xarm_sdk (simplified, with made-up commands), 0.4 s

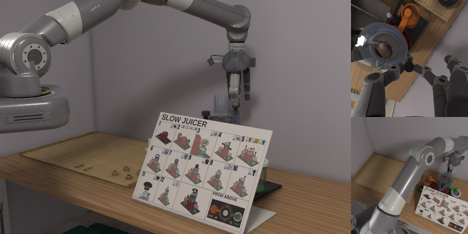R 760 156 283, 0 1 -100, 54 84 0, 20, tips 0 -24 175, 30 96 176, 0 20 178, -30 97 175. Base. Camera 63 -1300 595, 30 93 -22, 95 -31 -2
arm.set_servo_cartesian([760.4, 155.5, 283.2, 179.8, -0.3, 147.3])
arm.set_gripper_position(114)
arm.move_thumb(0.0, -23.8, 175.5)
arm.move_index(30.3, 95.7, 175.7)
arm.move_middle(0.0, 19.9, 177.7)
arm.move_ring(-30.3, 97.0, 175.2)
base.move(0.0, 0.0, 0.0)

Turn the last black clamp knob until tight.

arm.set_servo_cartesian([759.6, 155.6, 284.2, 179.8, -0.3, 161.9])
arm.set_gripper_position(133)
arm.move_thumb(0.0, -26.0, 175.5)
arm.move_index(30.3, 97.7, 174.7)
arm.move_middle(0.0, 22.4, 178.0)
arm.move_ring(-30.3, 97.9, 174.6)
